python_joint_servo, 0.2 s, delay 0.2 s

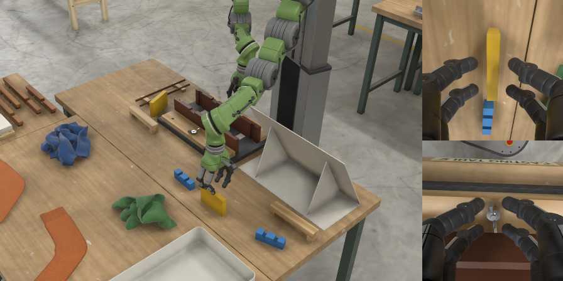R joints -67 -30 33 100 132 121 96, 219 56 77, 14 4 -99, -32 95 -1, 19, tips 18 -16 148, 18 19 149, -18 19 149, -18 -19 149. L joints 33 38 9 46 143 113 -54, 547 504 109, 0 0 -100, 96 28 0, 33, tips 19 25 146, 18 -25 147, -18 -25 146, -18 25 147. Torso joints 819. Base. Camera 1128 1674 1273, -35 -72 -60, -90 43 1
right.servo_j([-1.169, -0.528, 0.577, 1.746, 2.305, 2.110, 1.668])
right.gripper.move(0.019)
right.move_thumb(0.018, -0.016, 0.148)
right.move_index(0.018, 0.019, 0.149)
right.move_middle(-0.018, 0.019, 0.149)
right.move_ring(-0.018, -0.019, 0.149)
left.servo_j([0.579, 0.658, 0.156, 0.805, 2.487, 1.979, -0.943])
left.gripper.move(0.033)
left.move_thumb(0.019, 0.025, 0.146)
left.move_index(0.018, -0.025, 0.147)
left.move_middle(-0.018, -0.025, 0.146)
left.move_ring(-0.018, 0.025, 0.147)
torso.move(0.819)
base.move(0.000, 0.000, 0.000)

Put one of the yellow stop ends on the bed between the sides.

right.servo_j([-1.138, -0.497, 0.559, 1.701, 2.344, 2.048, 1.548])
right.gripper.move(0.014)
right.move_index(0.018, 0.014, 0.147)
right.move_middle(-0.018, 0.015, 0.147)
right.move_ring(-0.018, -0.015, 0.147)
left.servo_j([0.579, 0.656, 0.158, 0.807, 2.486, 1.981, -0.944])
left.move_ring(-0.018, 0.025, 0.146)
